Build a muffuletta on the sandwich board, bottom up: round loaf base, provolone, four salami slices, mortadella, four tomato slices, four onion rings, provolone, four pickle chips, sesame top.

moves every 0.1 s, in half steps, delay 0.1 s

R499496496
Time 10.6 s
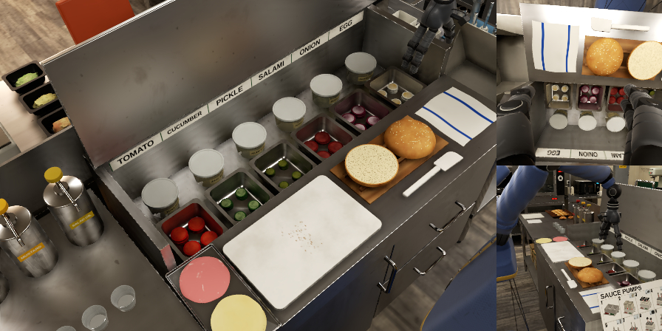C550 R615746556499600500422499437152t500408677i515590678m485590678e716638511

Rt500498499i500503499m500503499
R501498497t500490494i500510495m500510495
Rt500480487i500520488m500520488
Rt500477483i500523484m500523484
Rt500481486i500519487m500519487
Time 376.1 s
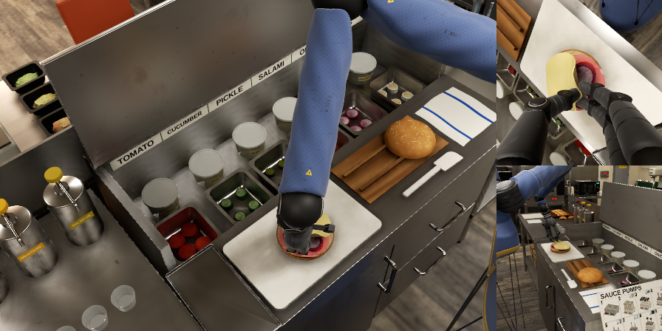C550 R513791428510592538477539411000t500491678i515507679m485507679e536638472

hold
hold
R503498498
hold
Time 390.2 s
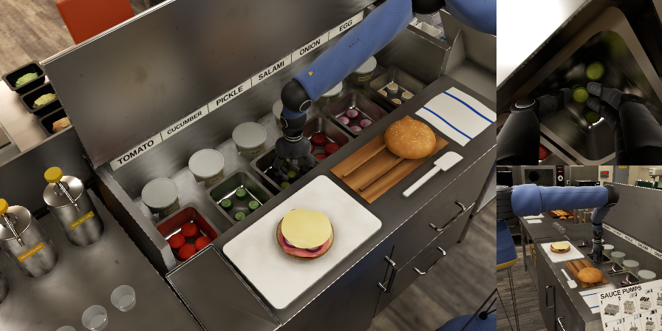C550 R511832515498600500400498505026t500476676i515523678m485526678e602687544

R499476498
R496472498
R498480497
hold
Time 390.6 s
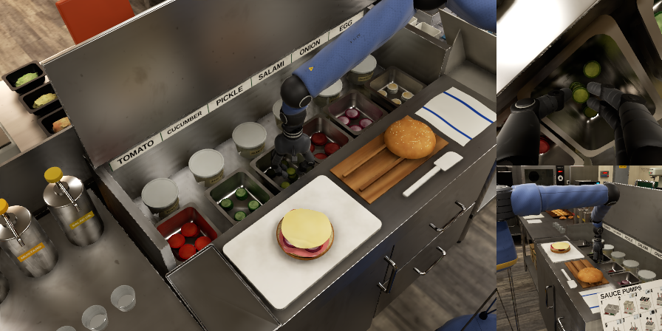C550 R511827515498600500400498505026t500476676i515523678m485526678e602685545

hold
hold
R497456499e501472502
R496416501e503450501
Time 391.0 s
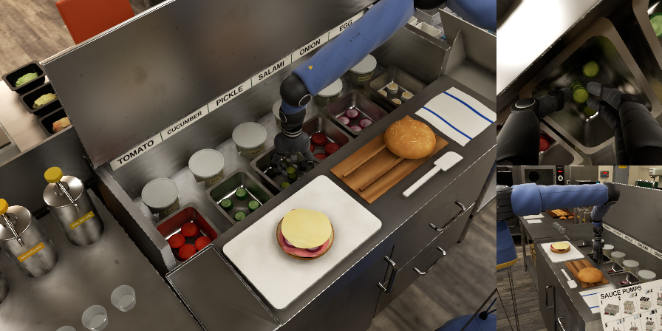C550 R511826515498600500400498505026t500476676i515523678m485526678e602685545

R494396499e506442501
R496402498e507444500
R496402498499500498500e505448497
R494402495e504450495
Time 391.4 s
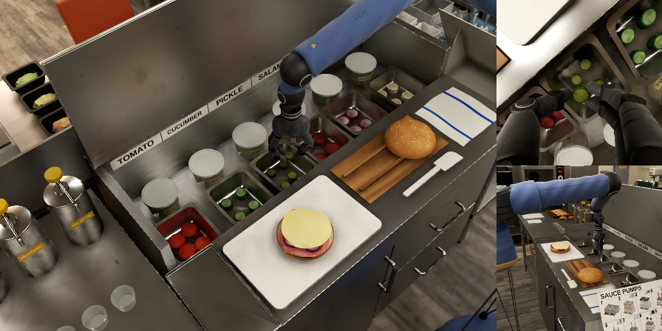C550 R510805515498600500400498505026t500476676i515523678m485526678e605671546

R497408478e500452490
R501416456e493456483
R507438429e489470481
R511464410e481486476
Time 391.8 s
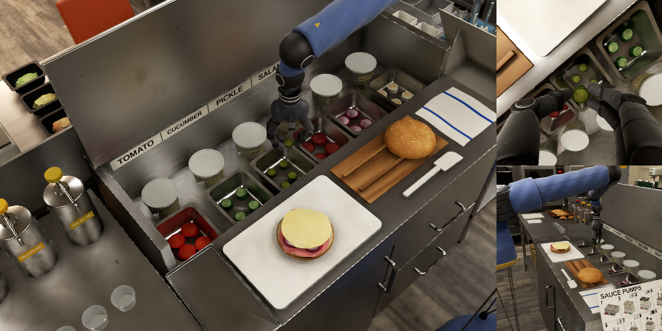C550 R509786509498600500400498505026t500476676i515523678m485526678e606659545

R514484400e476494473
R515492395
R515496395
R516496394
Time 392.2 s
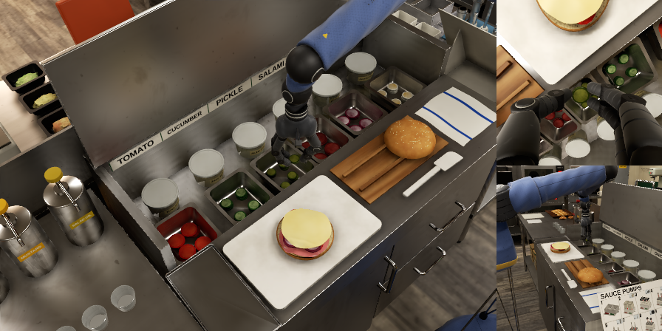C550 R513783488498600500400498505026t500476676i515523678m485526678e602656540

R516496397
R516496397e466504458
R515498395e463504453
R515496395e465504453
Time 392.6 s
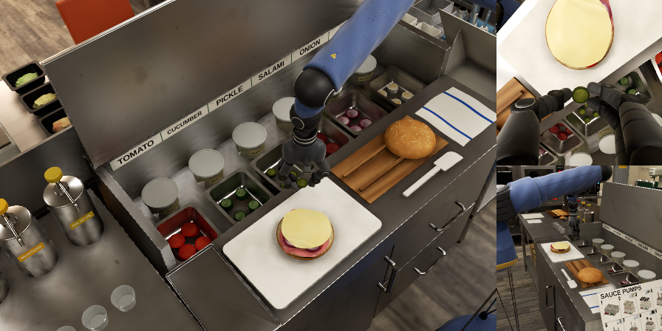C550 R517783465498600500400498505026t500476676i515523678m485526678e596657532

R515496395
R516498397
R514502400
R513510410
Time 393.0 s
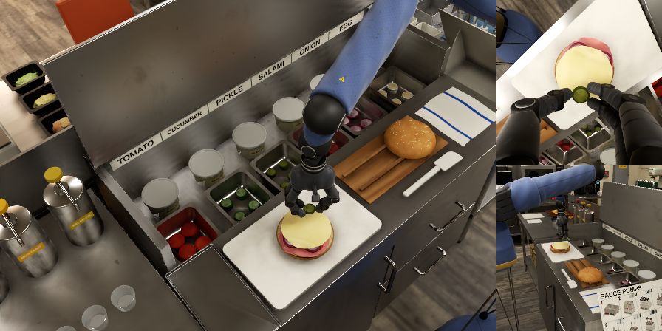C550 R520783443498600500400498505026t500476676i515523678m485526678e589657521

R510526440e474520462
R505540472
R502538492
R502528499
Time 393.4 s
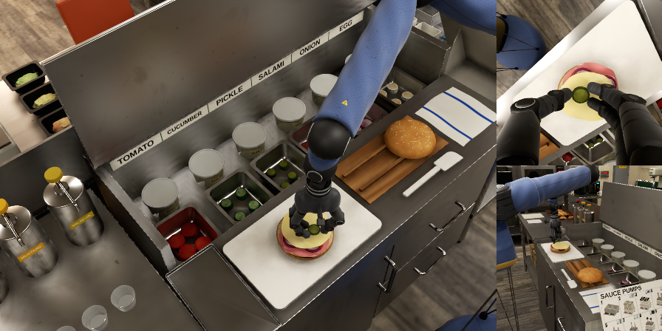C550 R522789432499600500400499505026t500476676i515523678m485526678e583661513

R502514499
hold
hold
hold
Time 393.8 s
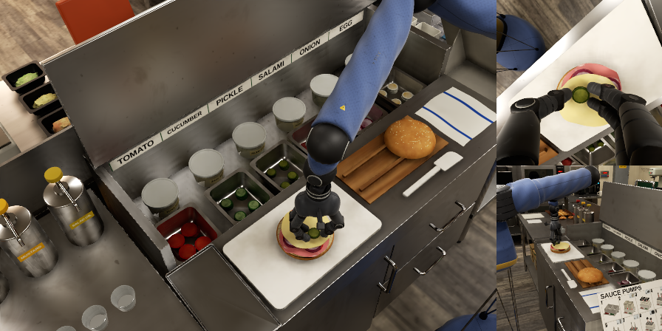C550 R522792432499600500400499505026t500476676i515523678m485526678e583665513

R501500497
R501502497t500501500i500499500
R501502497m500499500
Rt500499500i500501500m500501500
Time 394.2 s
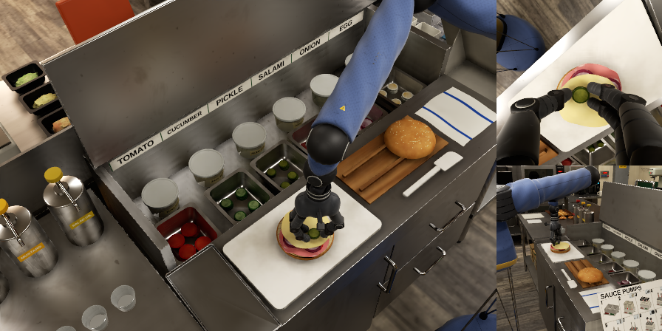C550 R522793432499600500400499505026t500476676i515523678m485526678e583665513

Rt500498500i500502500m500503500
Rt500497500i500503500m500503500
Rt500497500i500503500
Rm500499500
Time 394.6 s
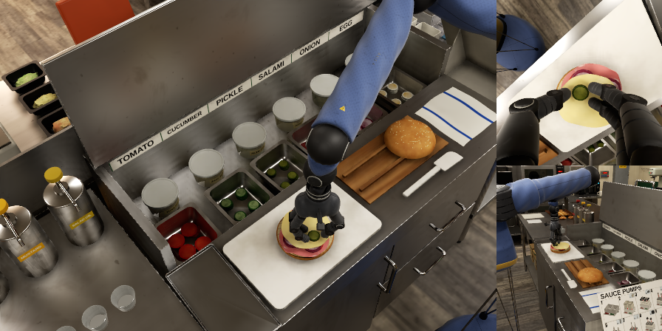C550 R522793432499600500400499505032t500473677i515526678m485528678e583665513

Rm500499500
Rt500496500i500504500m500502500
hold
R502496499
hold
R501496497t500498500i500502500m500502500
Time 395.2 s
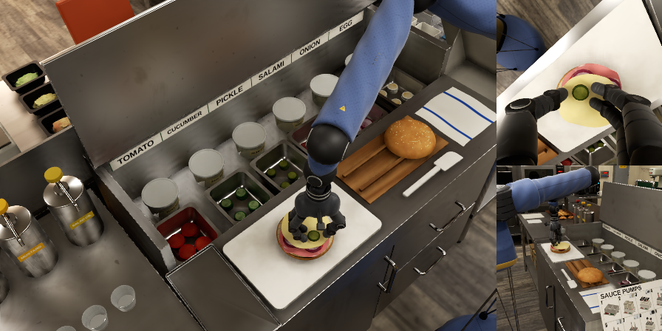C550 R522793433499600500400499505039t500468677i515530678m485530678e583665513

R501492497
R501484497t500496500i500504500m500504500
R501470497t500497500
R501460504t500497500i500504500m500504500
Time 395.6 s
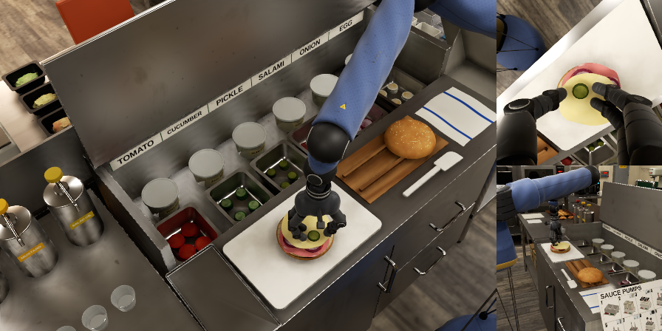C550 R522791433499600500400499505044t500466677i515532678m485532678e583664514

R497470541502502499500t500497500i500503500m500503500e517482525
R490488580t500497500i500503500m500504500e528488544
R486496602500502500500e534492552
R488496606500502500500
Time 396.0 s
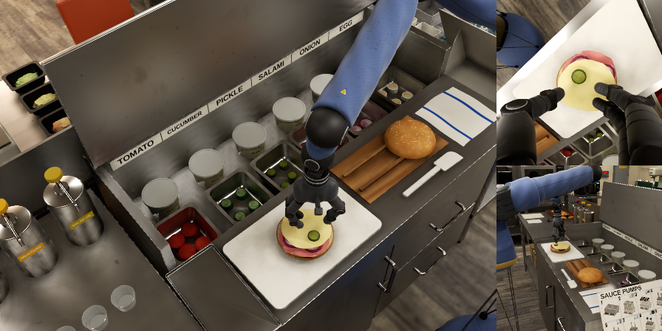C550 R521786441499600500400499506052t500462677i515536678m485536678e587660519

R487496601500502500500i500501500
R487498601t500499500i500501500
R486498600500502500500e531500542
R488500598e528500537
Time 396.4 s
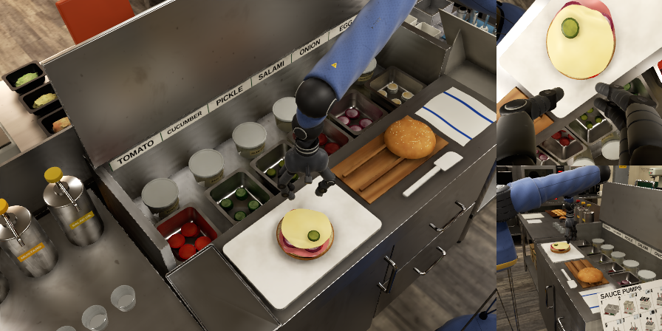C550 R517786465499600500400499507054t500461677i515538678m485538678e595659531

R486510600502502499500e526506533
R487522597e519518528
R488538591502502499500e515530526
R490550584e510538522
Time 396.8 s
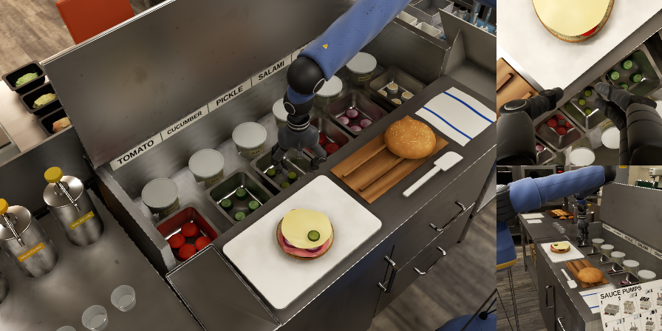C550 R513788487500600499400500508055t500460677i515538678m485538678e600660539

R491562575501502502500e503546515
R490570570e501550512
R493570563501502502500e498552508
R494562555e495548503
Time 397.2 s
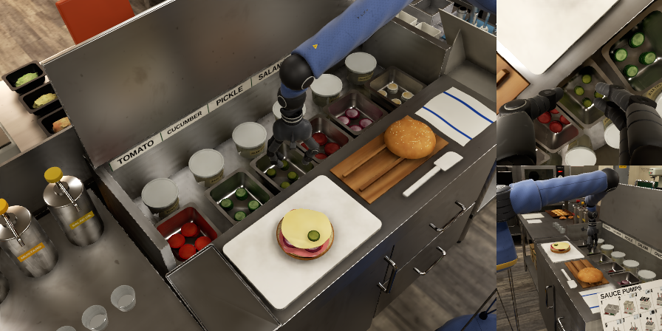C550 R511802505500600499400500510055t500460677i515538678m485538678e602668543

R494548541
R497532527
R501514512
hold
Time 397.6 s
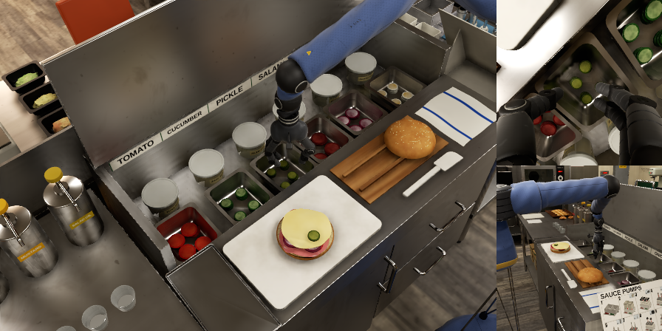C550 R509814515500600499401500510055t500460677i515538678m485538678e602676544

hold
hold
hold
R501516494t500502500i500498500m500498500
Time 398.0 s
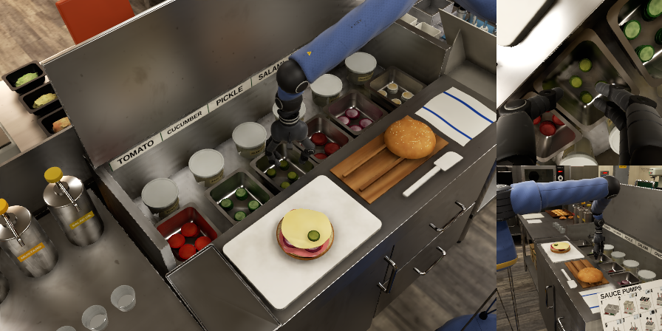C550 R509814515499600500401500510055t500460677i515538678m485538678e602676545

R505536494501498502500
R513552494501496502500t500501500i500499500
R518554497501494502500t500502500i500498500m500498500e501536504
R513548498t500503500i500497500m500497500e496532498
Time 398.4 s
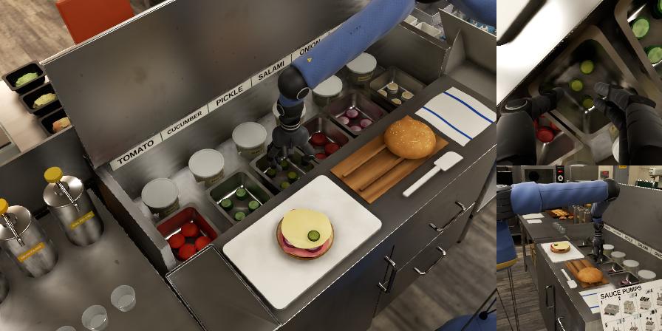C550 R510821515499600500400499509052t500462677i515537678m485537678e602681545

R506536498i500498500e494530495
R501524497t500501500m500499500e493526497
R501522497e493524497
R499516496e493520493
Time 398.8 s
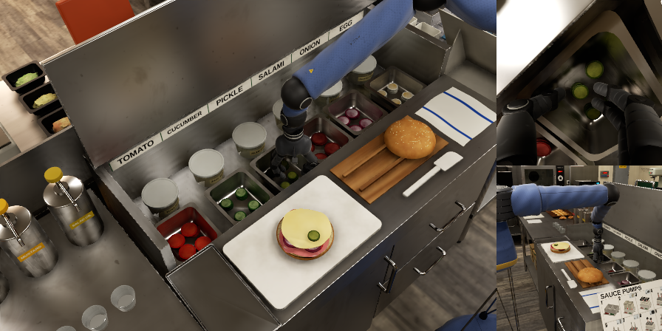C550 R512830515499600500400499507047t500464677i515534678m485534678e602686544

R501512497e495516493
R502506499
hold
hold
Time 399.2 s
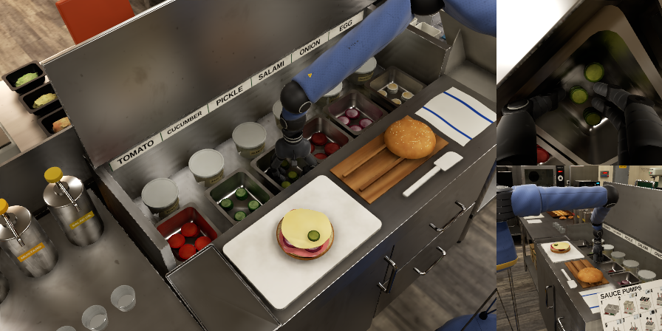C550 R512833515499600500400499507047t500464677i515534678m485534678e601688543

Rt500503500i500496500m500497500
Ri500498499m500498499
Rm500497499
R499500498t500502500i500499500
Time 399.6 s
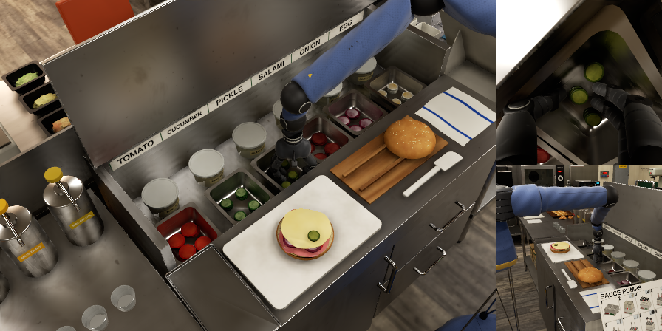C550 R512833515499600500400499507043t500467677i515532678m485532678e601688543

Rm500498500
Rm500499500
Rt500502499i500499500m500499500
Rm500499500
hold
Rt500501500
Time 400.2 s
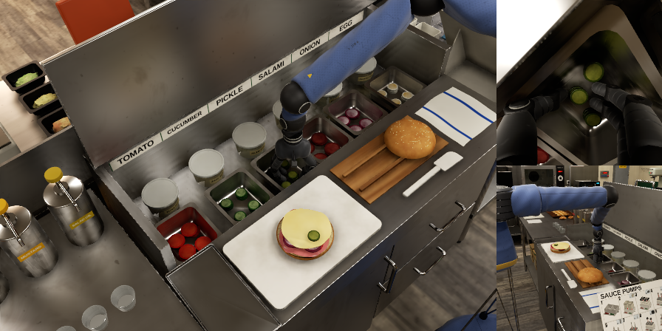C550 R511833515499600500400499507040t500468676i515531678m485530678e601688543

hold
R503500498
hold
R503500498
Ri500499500
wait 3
R502498499
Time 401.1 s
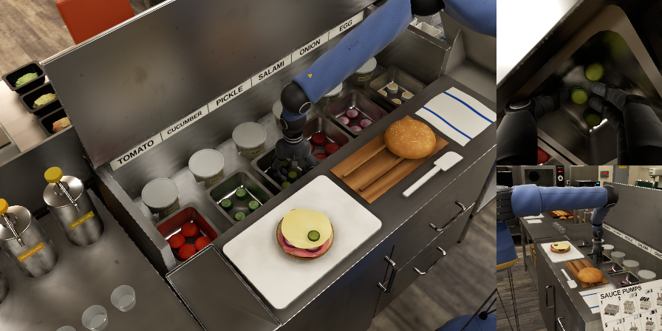C550 R512833515499600500400499507038t500469676i515531678m485530678e601688544

R502496499
Rm500499500
Rt500501500
hold
hold
Ri500499500
hold
hold
hold
Rm500499500
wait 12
R501496497
R501492497
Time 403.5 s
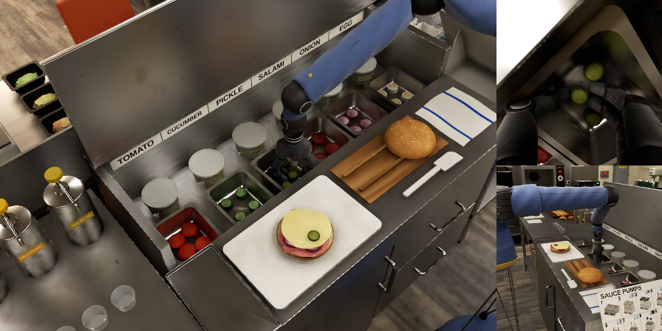C550 R512833515499600500400499507036t500470676i515529678m485528677e601688544

R501488497
R501482497
R498476497
R496472498t500506501i500494501m500494501
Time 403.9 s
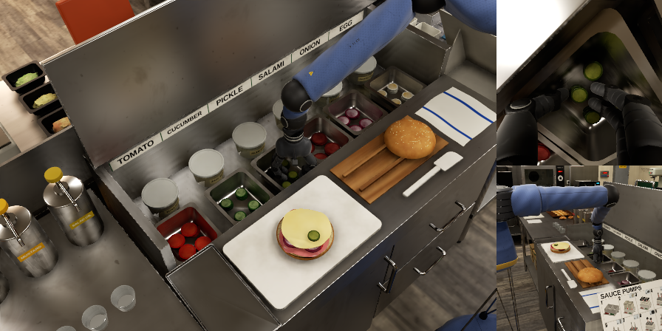C550 R512831515498600500400498507036t500470676i515529678m485528677e602687544

R498480497t500499500i500500501m500501500
Rt500501500i500499500m500499500
Rt500505500i500494500m500495500
Rt500504501i500494500m500496501
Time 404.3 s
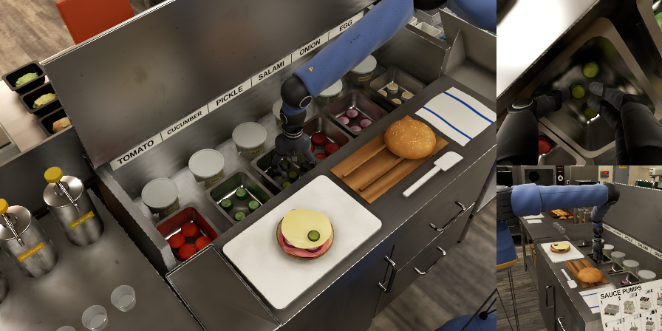C550 R511828515498600500400498507033t500472676i515527678m485527678e602685545

Rt500504500i500495500m500496500
Rm500499500
Rt500502499i500498499m500498499
Rt500500499i500501500m500500499
Rt500495500i500506500m500505500
Rt500490501i500510501m500509501
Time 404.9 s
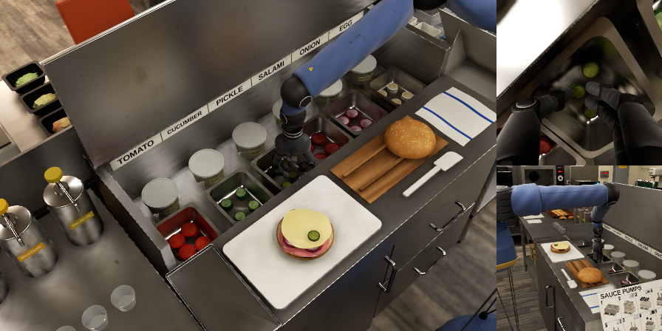C550 R511828515498600500400498507021t500477676i515521678m485521678e602685545

Ri500509500m500509501
hold
hold
Rt500499500
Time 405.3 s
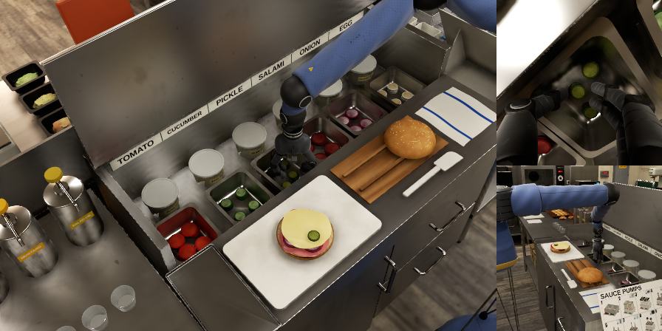C550 R511828515498600500400498507040t500468677i515531678m485531678e602685545

hold
R503498498500498500500
R504498499500494500500
R506496501501494502500
R506496501501494502500
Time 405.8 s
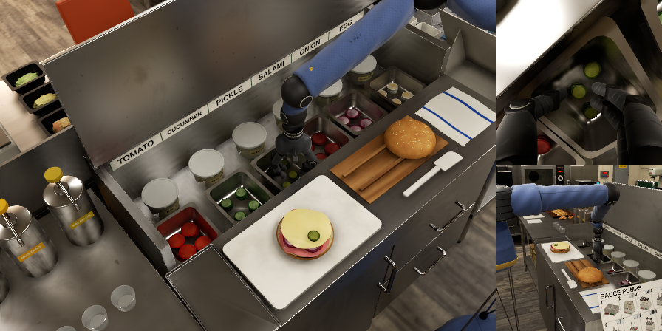C550 R512828515498600500400498504042t500467677i515532678m485531678e602685545

R504496499500494500500
R506498498500492500500
R506498498499492503500
R506498501499494503500
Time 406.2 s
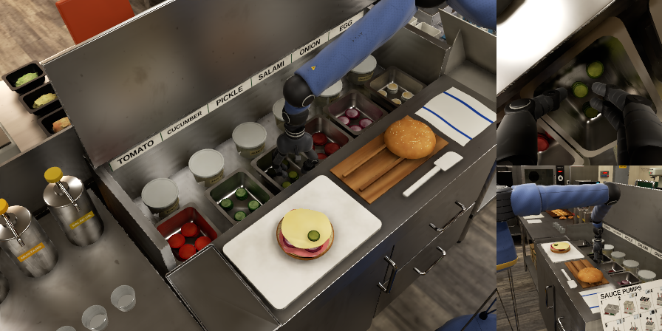C550 R513828516498600500400498499042t500467677i515532678m485531678e603684546

R506496501500496500500
hold
hold
R499506498500508500500i500499500m500499500
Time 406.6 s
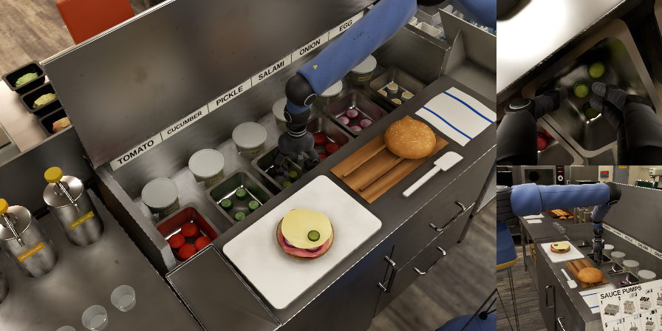C550 R513828516497600500400497497041t500468677i515532678m485531678e604684547

R500516500500514500500
R502518499500510500500
R502516499
R501514497501500502500
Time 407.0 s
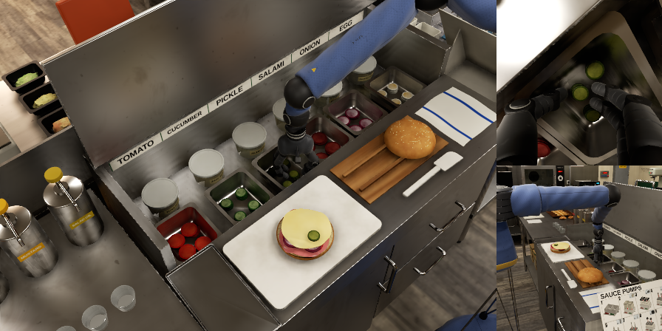C550 R513831516498600500400498504040t500468677i515531678m485531678e604687547

R502510499
R502506499
hold
Rt500501500
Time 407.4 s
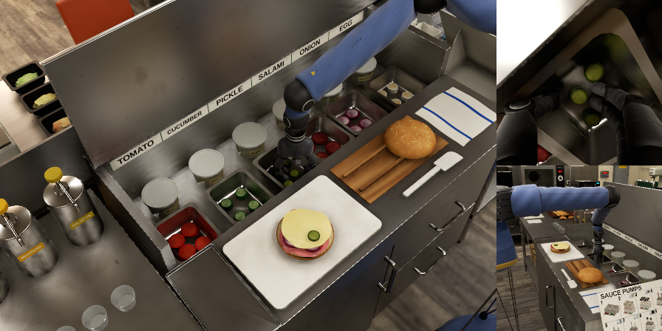C550 R513833516498600500400498504040t500468677i515531678m485531678e603689546

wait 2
Rt500502500i500499500m500498500
R501498502m500497499
Ri500498500
Rt500502500
Ri500498500m500499500
Rm500499500
Rt500502499m500498500
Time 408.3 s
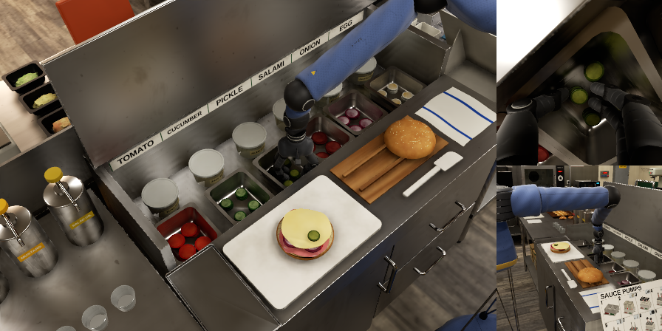C550 R513833517498600500400498504034t500471677i515528678m485527678e603689546

Ri500499500
hold
hold
hold
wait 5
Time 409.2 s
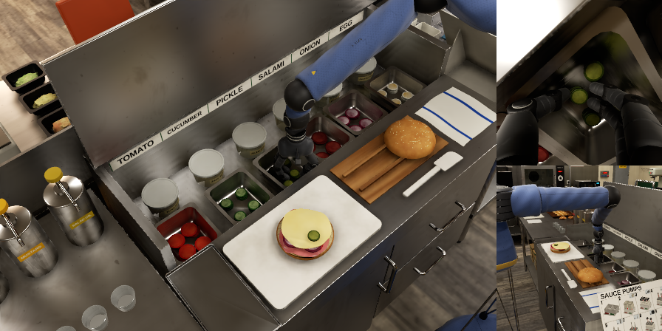C550 R513833517497600500400497504032t500473676i515527678m485526677e604689546

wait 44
R496498498
R493498497t500499500m500501500
R494498499t500497501i500502500m500503501
R498496501t500496501i500503500m500504501e495502496
R499496503e495502496
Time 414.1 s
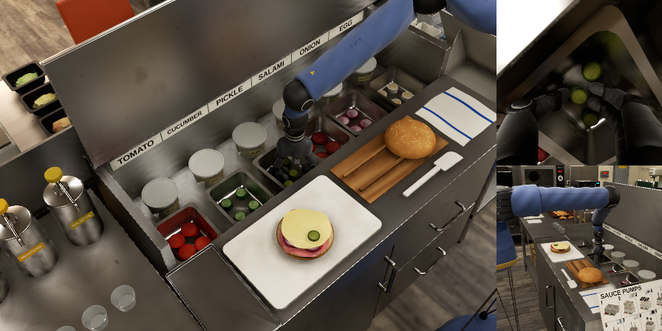C550 R512833517497600500400497504033t500472676i515528678m485527678e603689546

R499498503t500499500i500500501m500501500e497502495
R498498501i500499500e495508496
R496498498t500501500m500499500e495508493
hold
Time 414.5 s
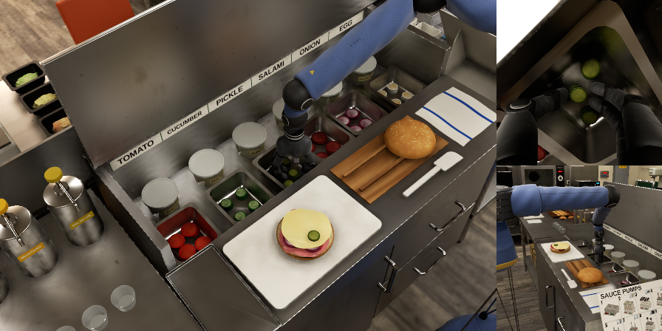C550 R512833518497600500400497503038t500469676i515529678m485529678e603688545

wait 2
Rt500501500i500499500m500498500
Ri500498500
Rt500502500
R503498498m500499500
Rt500502500i500499500m500498500
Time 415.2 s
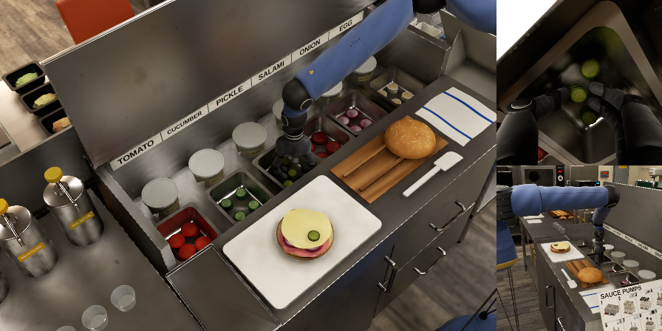C550 R511833518497600500400497503034t500471676i515527678m485527678e603688545

Ri500499500
Rt500501500i500498500
Rt500501500m500499500
Rt500501500
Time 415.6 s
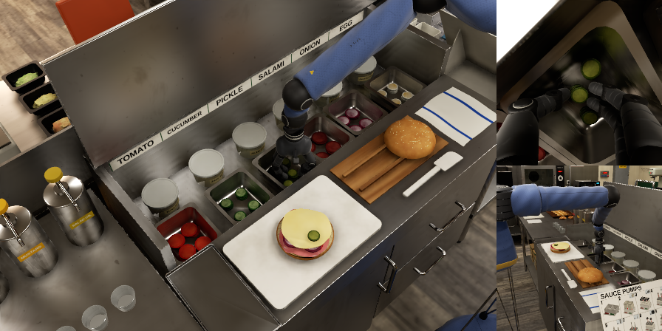C550 R512833518497600500400497503030t500473676i515526678m485525678e603688545

Rt500502500i500499500m500499500
hold
Ri500499500m500498500
hold
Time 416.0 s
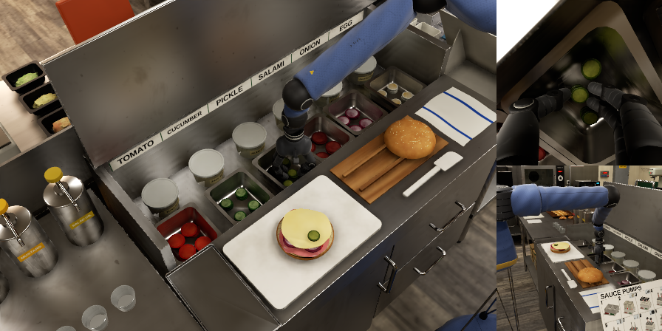C550 R512833518497600500400497503028t500474676i515525678m485525678e603688545

Ri500499500m500498499
Rt500502500i500499500m500498499
hold
hold
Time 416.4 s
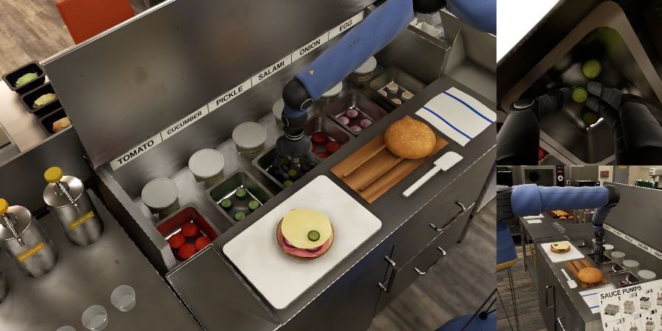C550 R512833518497600500400497503027t500474676i515524678m485524678e603688545

Ri500499500
Rm500498500
hold
hold
R501496497t500502499
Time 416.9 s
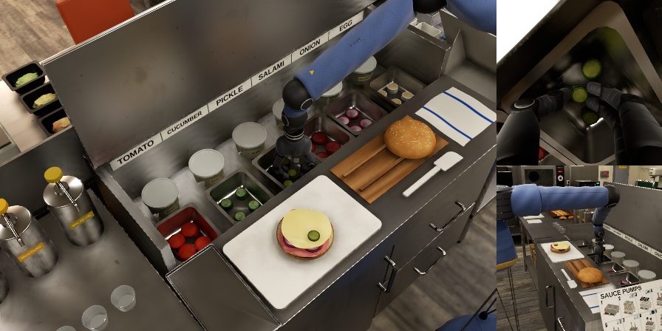C550 R512833518497600500400497503026t500474677i515523678m485524678e603688545

R501494497
R501488497m500497499
R501482497
R501474497
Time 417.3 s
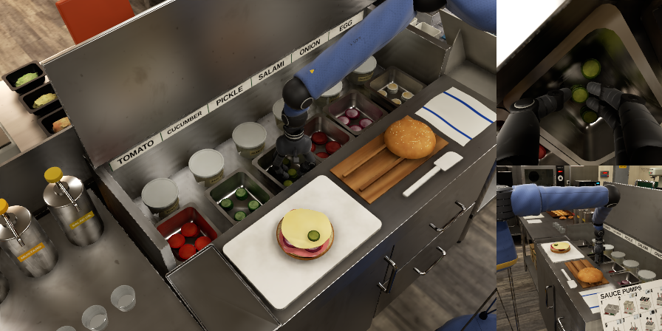C550 R512832518497600500400497503026t500475676i515523678m485524678e603687546

R501472497
R499480498
hold
hold
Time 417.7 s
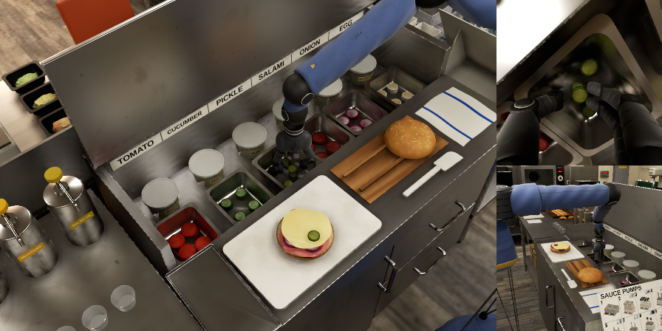C550 R512828518497600500400497503026t500475676i515523678m485524678e604685546

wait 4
R501496497
hold
hold
hold
R498456497
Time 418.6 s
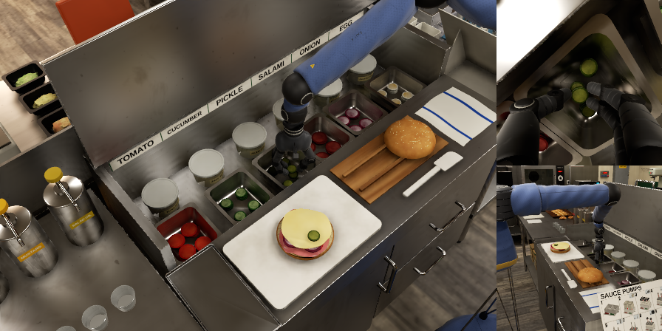C550 R511828518497600500400497503026t500475676i515523678m485524678e604685546

R495416496e502452499
R495398496501500497500e503436498
R498402494e501444494
R494400495e505446497
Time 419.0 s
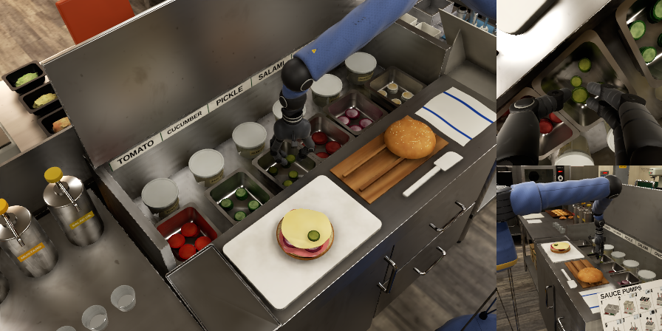C550 R510811517497600500400497503026t500475676i515523678m485524678e605675547

R494402492e503448493
R497408475e499450488
R501416456501500497500
R509440428
